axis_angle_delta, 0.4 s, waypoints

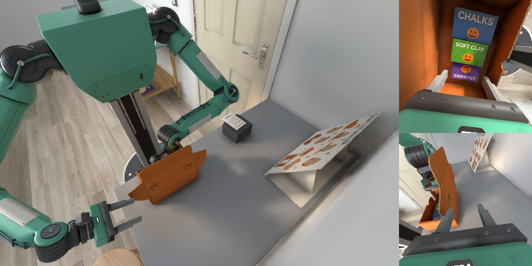R 545 -192 955, 4 91 -42, 100 -4 0, 59. L 409 32 833, 0 -1 -100, -100 3 0, 85. Base. Camera 848 -106 1557, -56 35 -75, 58 81 -5

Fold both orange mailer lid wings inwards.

right position: 0.0 0.0 0.0; rotation: -0.68 -0.59 0.43 0.1
left position: 0.1 6.1 7.2; rotation: -1.00 0.04 0.01 15.4
base: 0.0 0.0 0.0
